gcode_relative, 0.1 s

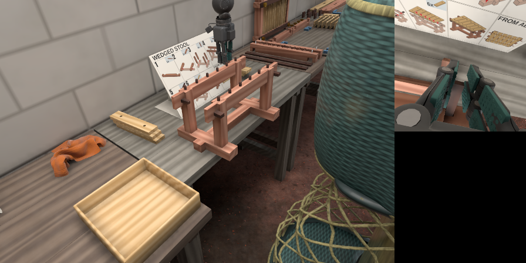R 666 -208 999, 0 0 -100, -15 -99 0, 18. Base. Camera 37 747 1438, 54 -61 -59, -79 -60 -10

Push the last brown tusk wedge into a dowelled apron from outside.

G91 G1 X-7.5 Y1.3 Z0.8 A0.0 B0.0 C0.0 S0.0
